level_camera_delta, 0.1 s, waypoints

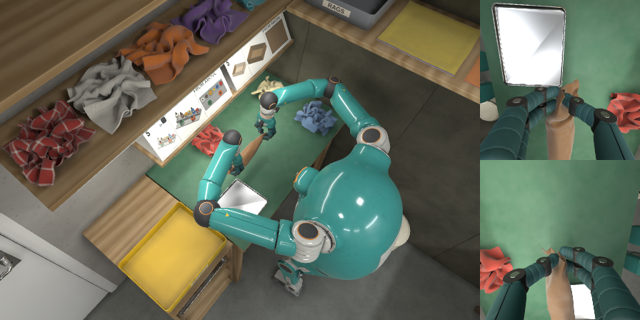R 130 1268 888, 0 100 -1, 79 0 -61, 0, tips 0 -9 143, 12 7 145, -12 9 145. L -14 1268 702, 0 100 0, -79 0 62, 1, tips 0 10 144, 12 -8 145, -12 -9 146. Base. Camera 1422, 1 86 51, 100 -1 0

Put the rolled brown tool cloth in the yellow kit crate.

R500499501500500500499t500517491i500487494m500485493 L501499501500500500499t500480489i500514493m500516493 B500510500
